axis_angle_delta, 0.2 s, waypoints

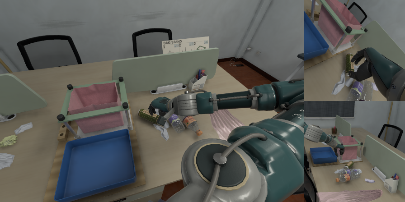R 337 -378 912, 16 -3 -99, 98 -15 16, 30, tips 15 24 124, 24 69 126, 6 69 125, -10 40 66, -21 39 59. Base. Head -50 45. Camera 102 -67 1404, 46 -54 -71, -76 -64 0

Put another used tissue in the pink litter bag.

position: -3.0 -1.7 -4.2; rotation: -0.24 -0.78 -0.58 1.0; gripper: 3.0; thumb: 0.0 0.0 0.0; index: 0.0 0.0 0.0; middle: 0.0 0.0 0.0; ring: 0.0 0.0 0.0; little: 0.0 0.0 0.0
base: 0.0 0.0 0.0
head: 0.1 0.0
